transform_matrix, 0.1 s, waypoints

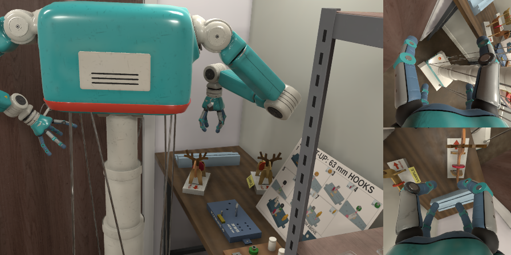R 233 -317 1020, 0 -1 -100, 86 50 -1, 55, tips 0 -34 123, 34 0 123, 0 34 123, -34 0 123. L 253 267 944, 23 -68 -70, 25 -66 71, 126, tips 0 73 123, 73 0 123, 0 -73 123, -73 0 123. Base. Camera -1166 -149 1519, 94 -6 -34, -5 -100 4
right matrix: -0.505 0.863 -0.003 0.233 0.863 0.505 -0.007 -0.317 -0.005 -0.006 -1.000 1.020; gripper: 0.055; thumb: 0.000 -0.034 0.123; index: 0.034 0.000 0.123; middle: 0.000 0.034 0.123; ring: -0.034 0.000 0.123
left matrix: 0.942 0.246 0.227 0.253 0.334 -0.657 -0.676 0.267 -0.017 0.713 -0.701 0.944; gripper: 0.126; thumb: 0.000 0.073 0.123; index: 0.073 0.000 0.123; middle: 0.000 -0.073 0.123; ring: -0.073 0.000 0.123
base: 0.000 0.000 0.000

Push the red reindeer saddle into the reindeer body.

done
